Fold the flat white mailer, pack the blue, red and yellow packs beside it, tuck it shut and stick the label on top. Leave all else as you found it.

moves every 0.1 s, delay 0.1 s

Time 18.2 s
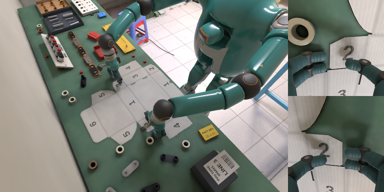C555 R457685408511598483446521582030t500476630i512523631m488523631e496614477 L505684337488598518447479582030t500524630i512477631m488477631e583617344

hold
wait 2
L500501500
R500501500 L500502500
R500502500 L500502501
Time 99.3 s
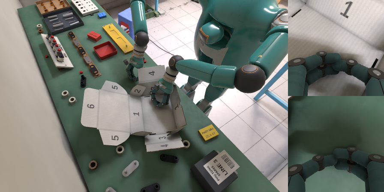C555 R480685410478592468437512577000t500493628i512504630m488504630e491605500 L510683366462582456435510575000t500503626i512499628m488499628e582607344

Rt500508495i500493496m500493496 Lt500504502i500497501m500497501
Lt500504502i500497501m500497501
Rt500503498i500497498m500497498
Rt500499500i500501500m500501500 Lt500505504i500495503m500495504
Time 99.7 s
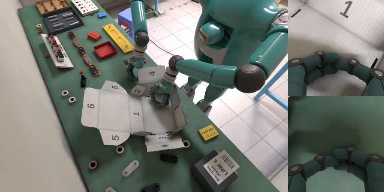C555 R480685410478592468437512577000t500496627i512502629m488502629e491605500 L510683366462582456435510575000t500507628i512496630m488496630e582607344

R498499502t500490502i500510501m500510501 L500501499500501499500t500519513i500482510m500483510
R496496504t500482504i500518502m500518502 L500501497501502499500t500534516i500464515m500464515
R494493506t500481502i500520501m500520501 L500500495502504498500t500537513i500460513m500461513
R491491508i500514501m500514501 L502501493502505497500i500471507m500465509
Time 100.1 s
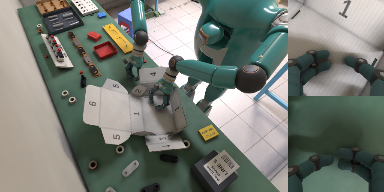C555 R478683412478592468438512577019t500481630i512517631m488517630e491604501 L510682365462583459438510578048t500533643i512466645m488470644e583606343

R489489510t500495499 L502504492503506496500t500520502m500473503
R489485509501501500500t500499500 L500506492503506495500t500517500m500489500
R490480507501503500500i500501500m500501500 L500507492502506495500t500515499i500499500m500500499
R494475504501505500500i500499500m500499500 L501506492502507495500t500512499m500505500
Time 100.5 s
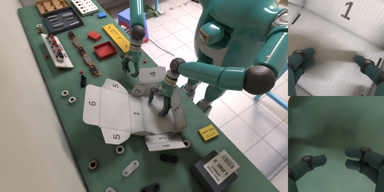C555 R474677415478592469439512578031t500476630i512524631m488524631e491600505 L510681362462586466445509583082t500549644i512452647m488447647e587604339

R497471501502507499500i500499500m500499500e501481499 L501506492502507495500m500505500
R499468498502509499500e502479494 L501505492502507495500t500506500
R500467496502510499500 L502505491501507494500t500503501
R503467492503510499500 L502505491501507495500t500493502i500502500m500501500
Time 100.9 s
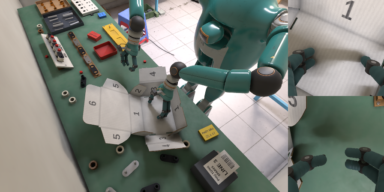C555 R473663415475593474450510586030t500476630i512523631m488523631e492592504 L510682358464590474454508589089t500558644i512452647m488452647e590603337

R506471488504511499500 L503505491502507495500t500485502i500505500m500504500
R509474483503512500500 L503504490502507495500t500480501i500508500m500507500
R511478478503512499500 L503504488501507495500t500481500m500507500
R513483475503511499500 L503504488501506495500t500489500i500503500m500504500
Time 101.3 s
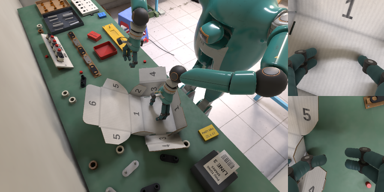C555 R477652409473595483465506594030t500476630i512523631m488523631e493586493 L511681355467593481464506593070t500546645i512458647m488458646e592602336

R516487474503511499500 L503504489501506495500t500496500i500499500m500499500
R519492475503510499500 L503503489502507495500t500501501i500497500m500496501
R523496476502508500500 L503503490502507495500t500503501i500496500m500495501
R525502478502507500500 L503502490502507496500t500503500m500495501
